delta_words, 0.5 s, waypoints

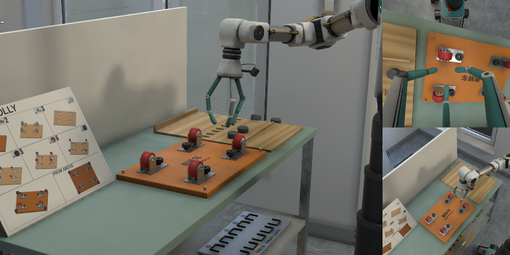R 112 521 1897, -8 99 -14, -75 -15 -64, 54, tips 0 -33 199, 29 17 199, -29 17 200. Base. Camera 636, 0 27 96, 100 0 0

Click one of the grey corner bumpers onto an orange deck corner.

R right 67 away 193 tipnear 7 cw 15 close 1t500500500i500500500m500500500 B500500500
